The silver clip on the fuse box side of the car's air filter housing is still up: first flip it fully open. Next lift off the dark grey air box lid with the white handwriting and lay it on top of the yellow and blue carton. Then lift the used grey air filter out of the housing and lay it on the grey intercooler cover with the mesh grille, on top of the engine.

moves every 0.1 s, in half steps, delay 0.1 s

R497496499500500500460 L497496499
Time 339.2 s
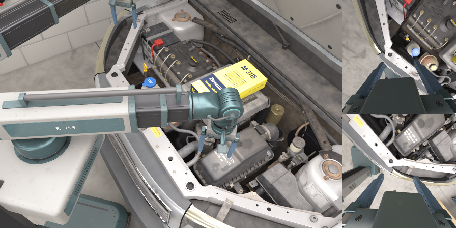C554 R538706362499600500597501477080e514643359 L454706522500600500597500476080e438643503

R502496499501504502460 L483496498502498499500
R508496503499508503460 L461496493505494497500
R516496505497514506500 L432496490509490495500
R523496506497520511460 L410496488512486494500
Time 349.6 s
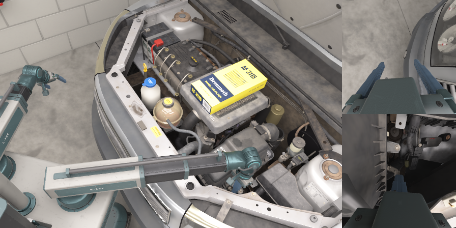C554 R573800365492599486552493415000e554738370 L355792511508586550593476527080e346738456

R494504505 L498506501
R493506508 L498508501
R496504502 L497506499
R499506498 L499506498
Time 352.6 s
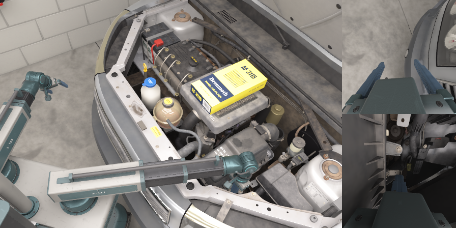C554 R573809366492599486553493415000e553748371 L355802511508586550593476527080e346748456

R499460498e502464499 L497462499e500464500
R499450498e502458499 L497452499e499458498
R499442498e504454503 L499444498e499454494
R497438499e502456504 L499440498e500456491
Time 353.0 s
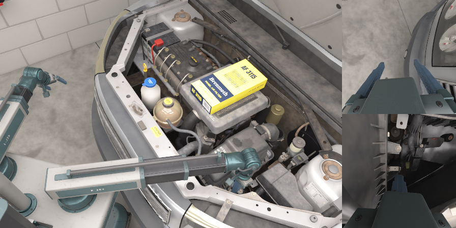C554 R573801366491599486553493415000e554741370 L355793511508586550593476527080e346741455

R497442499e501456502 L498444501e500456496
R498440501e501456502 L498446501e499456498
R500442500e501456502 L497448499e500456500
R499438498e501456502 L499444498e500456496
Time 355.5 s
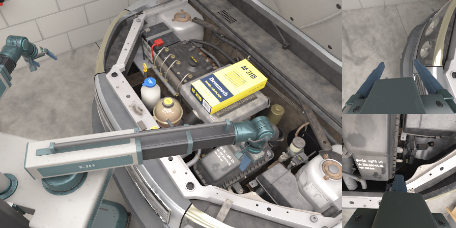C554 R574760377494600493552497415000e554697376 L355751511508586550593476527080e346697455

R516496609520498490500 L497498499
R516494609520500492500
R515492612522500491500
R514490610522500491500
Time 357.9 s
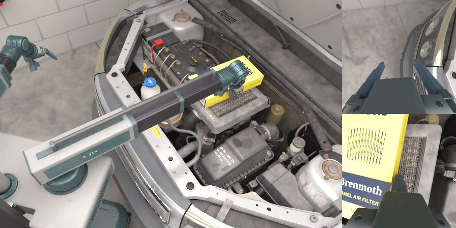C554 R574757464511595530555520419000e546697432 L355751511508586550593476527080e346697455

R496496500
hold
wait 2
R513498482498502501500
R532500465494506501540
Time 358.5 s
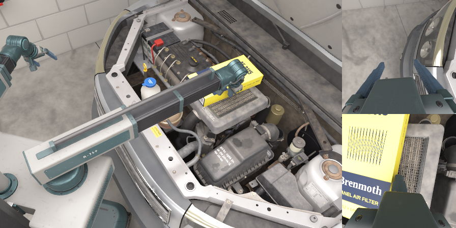C554 R573757465511595530555520419000e547697432 L355751511508586550593476527080e346697455

R548502450490508503540
R559504440488510502540
R563504431488510502540
R563502431488510502540
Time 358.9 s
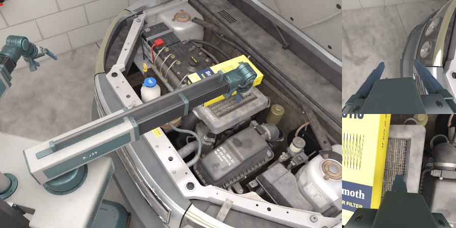C554 R583758455511597523550515415000e555697428 L355751511508586550593476527080e346697455

R563502431488512502540
R562502434488512502540
R564500433486510503540
R561500435486510503532
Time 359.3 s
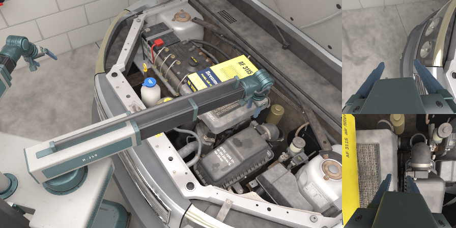C554 R599759439510599512542507409055e572697420 L355751511508586550593476527080e346697455

R550498445489510501500
R537496458491506500500
R519496476
hold
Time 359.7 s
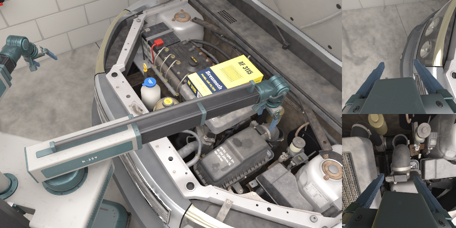C554 R610760429509600504536500407080e581697417 L355751511508586550593476527080e346697455

R496496497500502500500
hold
R497496499
hold
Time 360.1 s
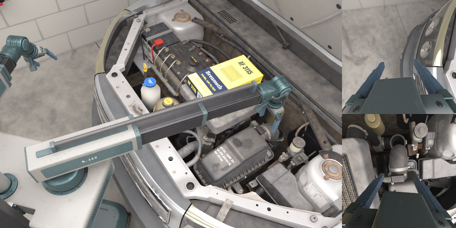C554 R610760428509600504536500407080e581697416 L355751511508586550593476527080e346697455

hold
R496496500
R493496499
R493496499
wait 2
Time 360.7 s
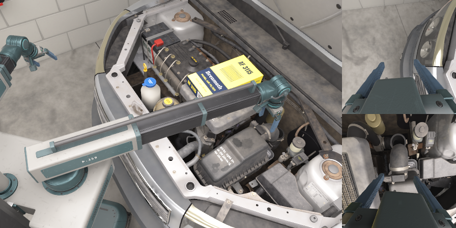C554 R609760429509600504536500407080e580697417 L355751511508586550593476527080e346697455

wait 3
R497502499e497508499 L497506499e500508500
R497516499e497520499 L497518499e500520500
R497530499e497534499 L499532498e500534500
R499542498e499540498 L499544498e501540502
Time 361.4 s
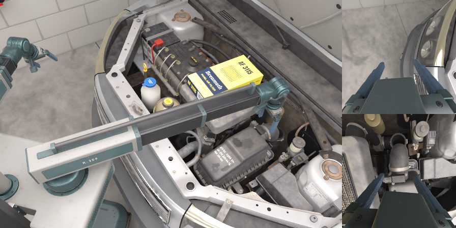C554 R609762429509600504536500407080e580699417 L355754511508586550593476527080e346699456

R499552498e502544499 L497554499e502544508
R497554499e502544499 L497556499e500544509
R497554499e500544500 L497554499e500544504
R497552499e497544499 L498550496e500544500
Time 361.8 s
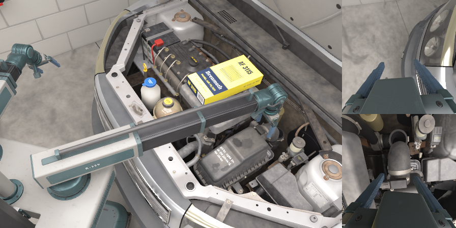C554 R609772429508600503536500407080e581708417 L355765511507587548593477527080e346708457

R497552499501498497500e499544498 L498550496e500544500
R497552499e499544498 L497550499e501544502
R499552498e499544498 L497550499e501544502
R498552496e502544499 L497550499e501544502
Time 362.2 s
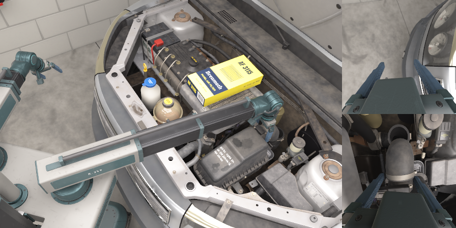C554 R609784429509600504536500407080e581721417 L355776511507587548593477527080e346721456

R496552497e499544498 L497550499e501544502
R496546497e497544499 L497544499e499544498
R497534499e495540498 L499534498e498540492
R496518497e497522499 Le500522496
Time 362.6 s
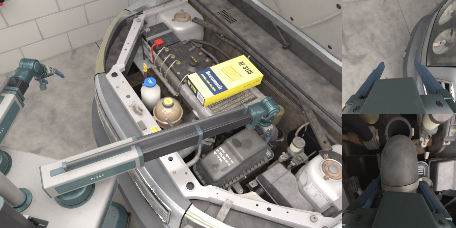C554 R609792429509600504536500407080e581728417 L355784511507587549593477527080e346728456

R496500497e497504499
L497496499
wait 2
R497496499502500499460
R497496499502500499460
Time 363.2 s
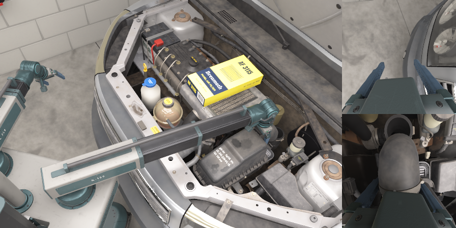C554 R609794429509600503536500407080e580731417 L355785511508586550593476527080e346731456

R499496498500500500460
R499496498500500500460
R499496498502500499490
R497496499502494499490
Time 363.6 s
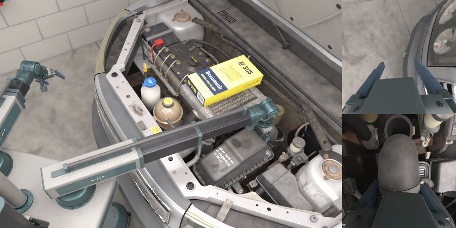C554 R609794429509600504536500407074e580731417 L355785511508586550593476527080e346731456

R497496499500488500490
R497496499500488500500
hold
R497496499502498499490
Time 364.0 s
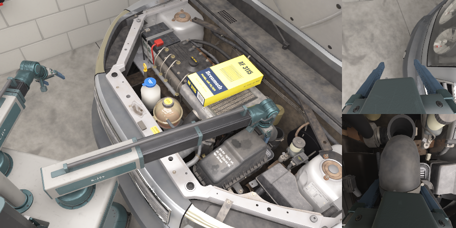C554 R609794429509600504542500409072e581731417 L355785511508586550593476527080e346731456

R497496499502500499490
R497496499502500499490
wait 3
R497490499 L497492499
R497480499e496486497 L497484499e500486500
R497470499e499474498 L496472497e500474500
R499460498e500466500 L496464497e500466500
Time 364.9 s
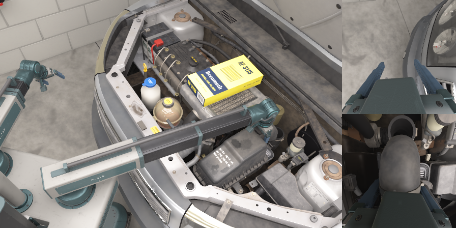C554 R609793429509599505542500409072e580730416 L355784511508586550593476527080e346730456

R499450498e499460503 L499456498e501460497
R499442498e497456504 L499448498e501456497
R498436496497500499500e495456503 L497442499e498456492
R497436499e497456504 L497442499e499456494
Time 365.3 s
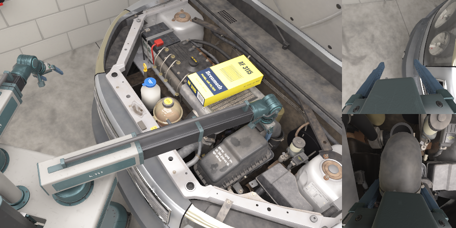C554 R609784429509599506543501410071e580721416 L355775511508586550593476527080e346721455

R497436499e497456504 L497444499e498456496
R497434499e501456502 L496444497e498456496
R496436497e501456502 L496444497e499456498
R494436497e505456504 L496446497e500456500
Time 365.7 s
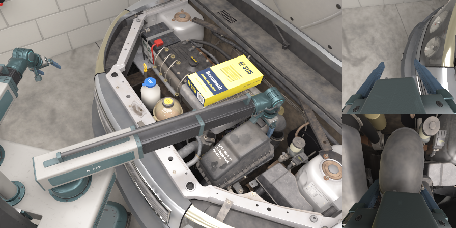C554 R609774429511599506543501409071e579711415 L355765511508585551593476526080e346711454

R495436496e508456507 L497446499e500456500
R496438497e511456508 L497446499e500456500
R496438497e511456508 L497446499e500456500
R496438497e511456508 L497446499e500456500
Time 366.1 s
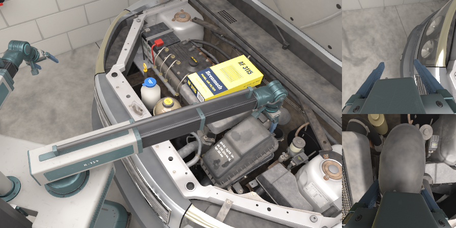C554 R609764429513599507543501410071e578701415 L355755511508586551593476526080e346701454

R496436497e511456508 L496444497e501456497
R496434497493500508500e508456507 L496444497e501456497
R494436497e510456506 L496446497e500456500
R494436497494500510500e509456504 L497446499e500456500
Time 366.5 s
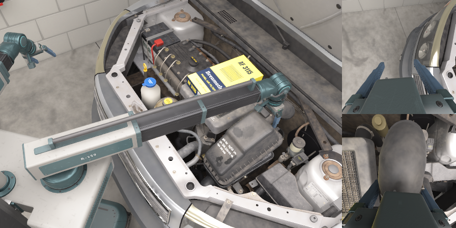C554 R609754429512599506543500410071e578691415 L355745511508585551593476526080e346691454

R495436498494500510500e506456503 L497446499e500456500
R496434497e505456504 L497444499e502456499
R496434497e501456502 L496446497e502456499
R494434497495500507500e500456500 L496446497e500456500
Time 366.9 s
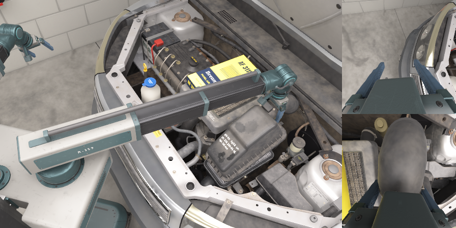C554 R609743429510599505543500410071e580679416 L355734511508585551593476526080e346679454

R494436497e501456502 L496448497e500456500
R496440497e501456502 L497452499e502456504
R496450497e504460503 L497462499e502460508
R495464498e504472503 L497474499e501472506
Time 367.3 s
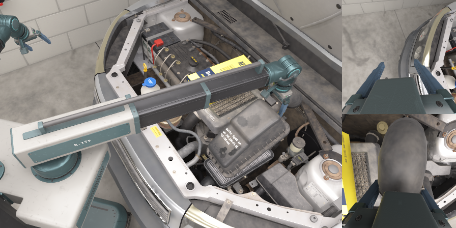C554 R609734429510599505543500410071e580671416 L355725511508586550593476527080e346671455

R495478498 L496486497
L496496497
hold
R495490496
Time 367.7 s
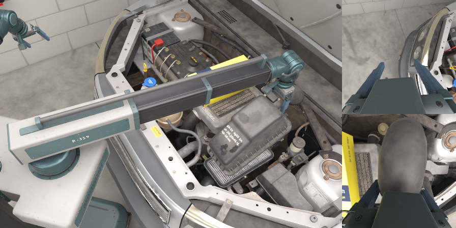C554 R609730429509599505543501410071e580667416 L355722511508586550593476527080e346667455

R495490496494500505500
hold
R484490499495498507500
R460492505493496513500
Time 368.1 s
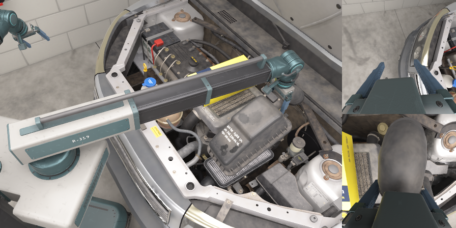C554 R609730429509599504543500410071e580667416 L355722511508586550593476527080e346667455

R432492504490494519500
R410490497484488526500
R402488486482482530500
R408486480482478530500
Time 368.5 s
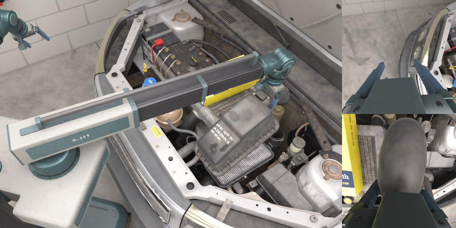C554 R594730429497600498549500413071e574667420 L355722511508586550593476527080e346667455

R417484475481476528500
R424480472480476526500
R432480470481474524500
R441478470482472521500
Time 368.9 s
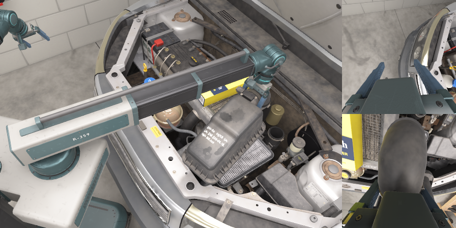C554 R577728424481597484565500424071e568667423 L355722511508586550593476527080e346667455

R451478471482470518500
R461480477485470515500
R470484486487468509500
R479488495489466506500
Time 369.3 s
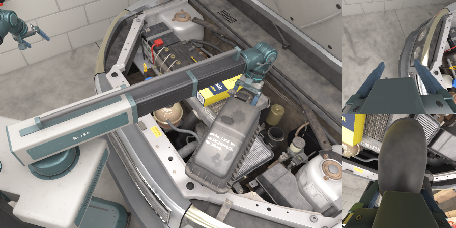C554 R568726419477593471582502442071e561667425 L355722511508586550593476527080e346667455

R485490501493464504500
R487490505495466503500
R488490506494466501500
R489490508492466502500
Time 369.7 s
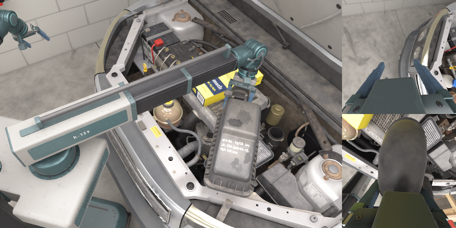C554 R566726420486593466595503468071e554667428 L355722511508586550593476527080e346667455

R489490510494466501500
R490490512492468497500
R490490514492466497500
R490488516493466499500
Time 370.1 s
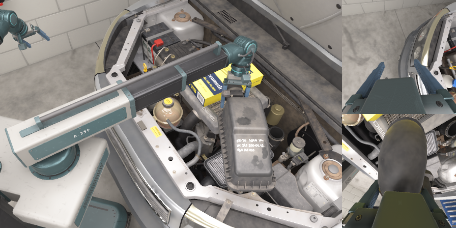C554 R564726424497593463600502499071e545667433 L355722511508586550593476527080e346667455

R491490521492466497500
R491490521493468495500
R490490523494466497500
R489490526495464498500
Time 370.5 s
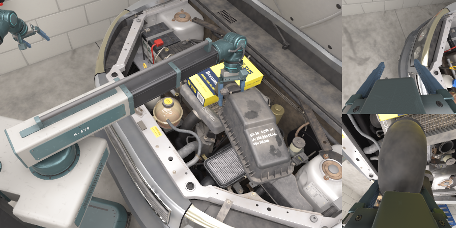C554 R563726428507593463597502522071e539667436 L355722511508586550593476527080e346667455

R489490526493466495500
R490488528493466495500
R487490532494466497500
R486490534495466496500
